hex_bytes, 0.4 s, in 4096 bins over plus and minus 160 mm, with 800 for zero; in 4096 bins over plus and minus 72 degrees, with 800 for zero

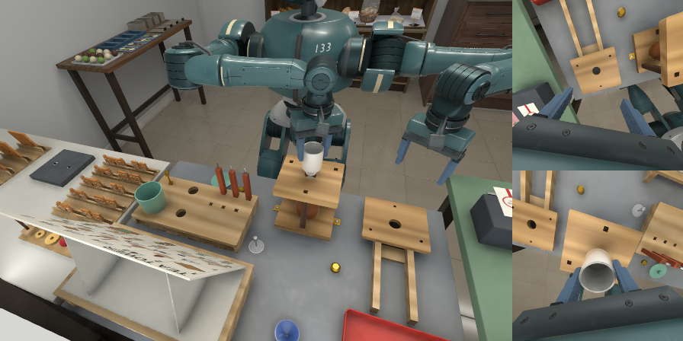R 113 444 513, 0 100 0, -98 0 -18, 53. L 352 447 442, 0 100 0, -65 0 76, 87. Base. Camera 1418, -5 69 72, 100 7 0

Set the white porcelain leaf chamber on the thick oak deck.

7F68048798008008009D6800800800800800800360800800800
